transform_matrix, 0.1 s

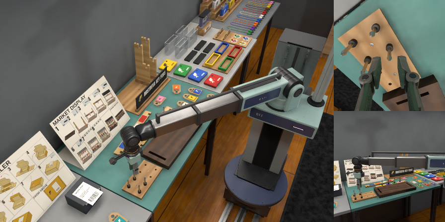R 749 -478 892, 0 0 -100, -50 -87 0, 26. Base. Camera 1497 107 2148, -64 -35 -68, -48 87 0
matrix: 0.868 -0.496 -0.002 0.749 -0.496 -0.868 0.003 -0.478 -0.003 -0.001 -1.000 0.892; gripper: 0.026
base: 0.000 0.000 0.000

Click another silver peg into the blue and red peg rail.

matrix: 0.869 -0.495 -0.002 0.749 -0.495 -0.869 0.003 -0.478 -0.003 -0.002 -1.000 0.863
